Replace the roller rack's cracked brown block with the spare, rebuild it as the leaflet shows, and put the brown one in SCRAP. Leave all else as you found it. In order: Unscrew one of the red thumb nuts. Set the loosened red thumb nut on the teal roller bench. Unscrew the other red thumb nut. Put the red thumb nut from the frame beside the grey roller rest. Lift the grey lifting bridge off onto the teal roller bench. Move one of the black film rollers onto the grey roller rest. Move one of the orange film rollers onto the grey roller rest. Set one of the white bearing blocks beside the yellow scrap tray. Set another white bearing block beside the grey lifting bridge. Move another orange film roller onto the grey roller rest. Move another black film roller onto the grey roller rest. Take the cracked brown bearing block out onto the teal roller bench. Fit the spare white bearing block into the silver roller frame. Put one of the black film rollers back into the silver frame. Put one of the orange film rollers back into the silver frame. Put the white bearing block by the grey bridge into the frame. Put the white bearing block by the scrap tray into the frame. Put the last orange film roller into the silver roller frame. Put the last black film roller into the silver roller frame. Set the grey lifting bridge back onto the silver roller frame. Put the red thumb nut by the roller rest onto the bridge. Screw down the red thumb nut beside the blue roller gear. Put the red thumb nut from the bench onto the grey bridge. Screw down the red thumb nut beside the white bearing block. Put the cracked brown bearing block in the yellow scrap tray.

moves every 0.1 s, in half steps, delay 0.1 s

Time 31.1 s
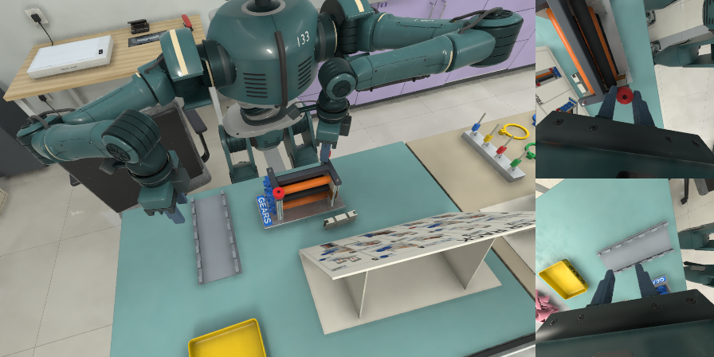C553 R447619318500600500495500600037e383589347 L530631365500600501516500599027e603569380

L500498500500380500500e496478505
L500498500500378500500
L500498500500378500500
L500498500500380500500e496476505
L500498500500380500500
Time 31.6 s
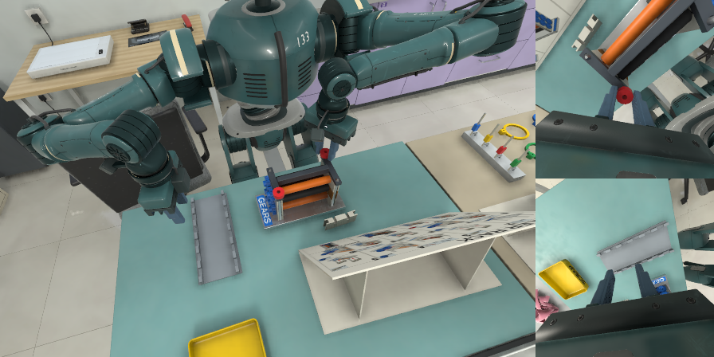C553 R447619318500600500495500600037e383589347 L530631365500600500418500557027e602564381

R500500500 L500498500500380500500
L500498500500378500500e494474506
L500498500500378500500
L500498500500380500500
L500498500500380500500
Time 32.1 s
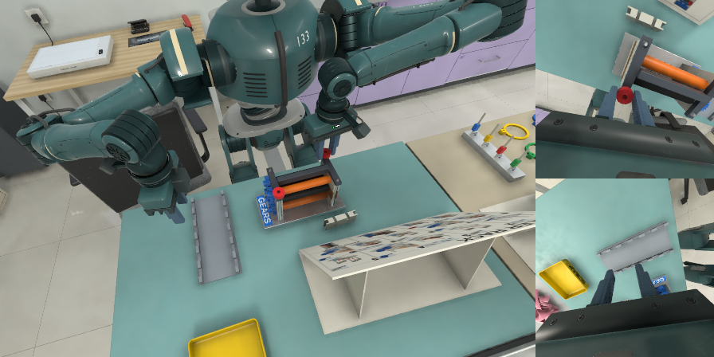C553 R447619318500600500495500600037e383589347 L530631365500600500413500451027e601557382

L500498500500388500510e489472509
L500498500500428500507
hold
L500500500500496500500
hold
